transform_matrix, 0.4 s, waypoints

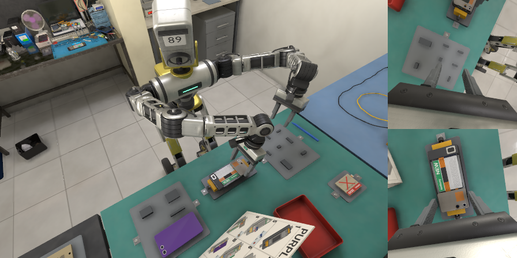R 476 20 54, 2 -32 -95, -100 -5 0, 75. L 424 245 140, 7 -30 -95, -97 -23 0, 50. Base. Camera 766 -285 763, -59 25 -76, 47 88 -7
right matrix: 0.052 -0.999 0.017 0.476 -0.946 -0.054 -0.321 0.020 0.321 0.001 -0.947 0.054; gripper: 0.075
left matrix: 0.216 -0.974 0.072 0.424 -0.927 -0.228 -0.298 0.245 0.306 -0.002 -0.952 0.140; gripper: 0.050
base: 0.000 0.000 0.000

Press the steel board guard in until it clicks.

right matrix: 0.052 -0.999 0.017 0.476 -0.945 -0.054 -0.321 0.020 0.322 0.001 -0.947 0.056; gripper: 0.035
left matrix: 0.215 -0.974 0.072 0.424 -0.927 -0.226 -0.298 0.245 0.306 -0.003 -0.952 0.140
